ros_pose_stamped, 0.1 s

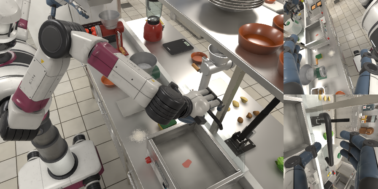R 614 -480 501, 78 11 -61, 61 0 79, 40, tips 0 -30 145, 23 28 147, 0 28 146, -23 28 147. L 306 45 615, 5 -82 -58, -87 25 -43, 126, tips 0 76 145, 23 -74 147, 0 -74 147, -23 -74 147. Camera 248 -773 1020, 29 62 -73, 91 -42 0
right_pose: {position: {x: 0.6137, y: -0.4805, z: 0.5006}, orientation: {x: 0.615, y: 0.653, z: 0.345, w: 0.275}}
right_gripper: {position: 0.0398}
right_thumb: {thumb_x: 0.0000, thumb_y: -0.0297, thumb_z: 0.1449}
right_index: {index_x: 0.0230, index_y: 0.0279, index_z: 0.1466}
right_middle: {middle_x: 0.0000, middle_y: 0.0277, middle_z: 0.1464}
right_ring: {ring_x: -0.0230, ring_y: 0.0279, ring_z: 0.1465}
left_pose: {position: {x: 0.3062, y: 0.0451, z: 0.6149}, orientation: {x: 0.455, y: -0.762, z: 0.410, w: 0.211}}
left_gripper: {position: 0.1261}
left_thumb: {thumb_x: 0.0000, thumb_y: 0.0758, thumb_z: 0.1449}
left_index: {index_x: 0.0230, index_y: -0.0741, index_z: 0.1465}
left_middle: {middle_x: 0.0000, middle_y: -0.0741, middle_z: 0.1465}
left_ring: {ring_x: -0.0230, ring_y: -0.0741, ring_z: 0.1465}

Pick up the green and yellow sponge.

right_pose: {position: {x: 0.5909, y: -0.4796, z: 0.5048}, orientation: {x: 0.609, y: 0.654, z: 0.356, w: 0.273}}
right_gripper: {position: 0.0453}
right_thumb: {thumb_x: 0.0000, thumb_y: -0.0338, thumb_z: 0.1449}
right_index: {index_x: 0.0230, index_y: 0.0319, index_z: 0.1466}
right_middle: {middle_x: 0.0000, middle_y: 0.0327, middle_z: 0.1464}
right_ring: {ring_x: -0.0230, ring_y: 0.0319, ring_z: 0.1465}
left_pose: {position: {x: 0.3059, y: 0.0451, z: 0.6150}, orientation: {x: 0.455, y: -0.762, z: 0.410, w: 0.211}}
